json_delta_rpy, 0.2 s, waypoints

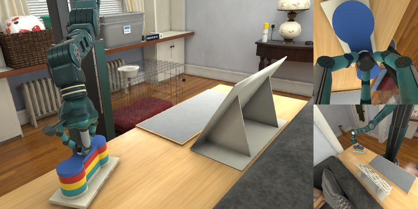R 446 -376 126, -26 9 -96, -92 28 28, 32, tips 0 -24 152, 21 12 153, -21 12 152. Base. Camera 1026 -680 490, -63 67 -38, 74 67 -5

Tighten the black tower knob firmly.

{"arm": {"position": {"x": 0.3, "y": -1.5, "z": 0.9}, "rotation": {"roll": -0.4, "pitch": -0.2, "yaw": -17.5}, "grip": 0.11, "thumb": {"thumb_x": 0.0, "thumb_y": 11.0, "thumb_z": -4.0}, "index": {"index_x": -14.0, "index_y": -8.0, "index_z": -6.0}, "middle": {"middle_x": 14.0, "middle_y": -7.0, "middle_z": -6.0}}}
